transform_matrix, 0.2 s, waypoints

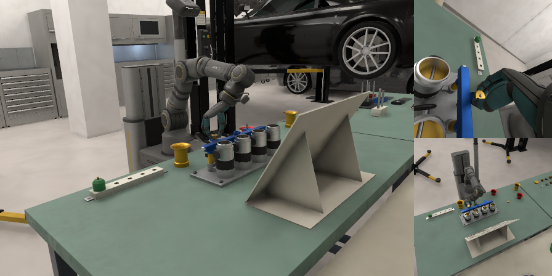R 454 -153 124, 2 1 -100, -65 -76 -2, 16, tips 13 24 104, 18 52 105, 3 53 106. Base. Camera 1188 -921 419, -68 68 -28, 71 70 -4
matrix: 0.760 -0.650 0.015 0.454 -0.650 -0.760 0.010 -0.153 0.005 -0.017 -1.000 0.124; gripper: 0.016; thumb: 0.013 0.024 0.104; index: 0.018 0.052 0.105; middle: 0.003 0.053 0.106
base: 0.000 0.000 0.000

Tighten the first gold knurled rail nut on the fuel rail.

matrix: 0.504 -0.864 0.000 0.453 -0.864 -0.504 -0.005 -0.153 0.004 0.002 -1.000 0.124; gripper: 0.003; thumb: 0.014 0.024 0.104; index: 0.018 0.053 0.105; middle: 0.003 0.054 0.106
